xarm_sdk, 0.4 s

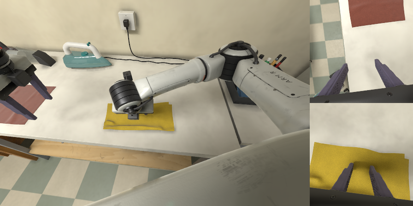R 441 -43 22, 40 -12 -91, -29 -96 0, 48. L 510 300 120, 5 13 -99, 93 -36 0, 80. Base. Head -17 52. Camera 142 -23 466, 58 -18 -79, -30 -95 0
right.set_servo_cartesian([441.2, -43.4, 21.6, 179.9, -24.8, -16.7])
right.set_gripper_position(316)
left.set_servo_cartesian([509.5, 300.2, 120.3, 180.0, -8.0, 68.9])
left.set_gripper_position(530)
base.move(0.0, 0.0, 0.0)
head.move(-17.5, 52.2)

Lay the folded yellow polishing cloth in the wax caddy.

right.set_servo_cartesian([441.4, -42.8, 16.4, 180.0, -24.8, -16.7])
right.set_gripper_position(250)
left.set_servo_cartesian([509.4, 300.3, 120.3, 180.1, -8.0, 68.9])
head.move(-17.6, 52.2)
